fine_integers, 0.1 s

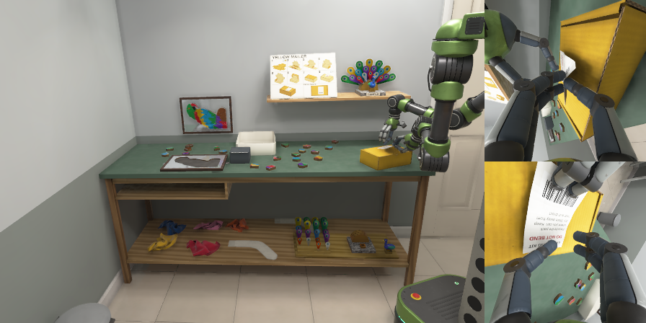R 639 -5 123, -19 58 -79, -30 74 61, 24, tips 0 -21 145, 12 20 147, -12 20 147. L 556 -20 119, 91 -1 -42, -42 2 -91, 0, tips 0 6 145, 12 -8 146, -12 -7 147. Base. Camera -898 1359 703, 90 -29 -33, -32 -95 -4
63927,-472,12325,5366,-28482,-9709,2401,0,-2102,14531,1151,2024,14674,-1152,1995,14670,55614,-2004,11876,-15049,15399,-9718,0,0,567,14499,1151,-765,14596,-1151,-665,14658,0,0,0

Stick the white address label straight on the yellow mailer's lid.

63924,-465,12325,5365,-28483,-9707,2381,0,-2076,14549,1151,1989,14664,-1152,2031,14680,55631,-2086,11600,-14855,15725,-9914,12,0,236,14375,1151,-217,14338,-1151,-175,14457,3,6,-2
